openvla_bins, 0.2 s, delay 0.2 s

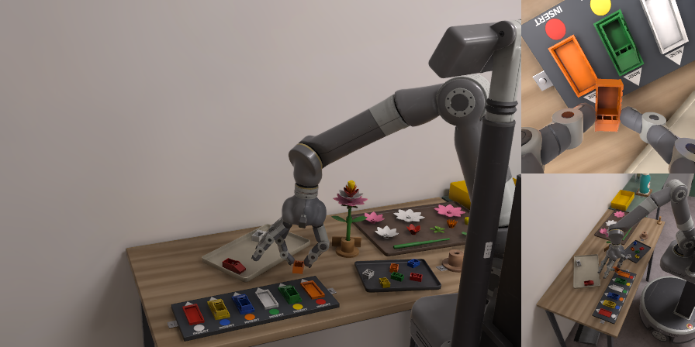R 102 221 1536, -7 95 31, -98 -12 14, 23, tips 0 -24 176, 30 110 168, 0 22 178, -30 110 168. Camera 845, 0 -93 -36

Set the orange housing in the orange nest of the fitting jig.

135 135 119 127 98 117 13 128 128 128 128 128 128 128 128 128 128 128 128
